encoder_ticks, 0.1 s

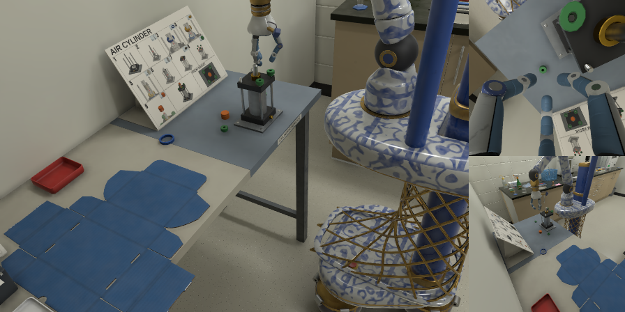R joints 5 14 12 109 -4 57 -22, 464 39 988, 0 0 -100, 85 52 0, 35, tips 0 -25 147, 22 13 147, -22 13 147. Torso joints 505. Base. Camera -215 1106 1580, 49 -62 -61, -82 -56 -10
2108,2203,2190,3294,2007,2697,1793,35,0,-25,147,22,13,147,-22,13,147,505,0,0,2048

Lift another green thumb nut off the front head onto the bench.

2090,2136,2220,3312,2025,2750,1751,34,0,-25,147,22,13,147,-22,12,147,505,0,0,2048
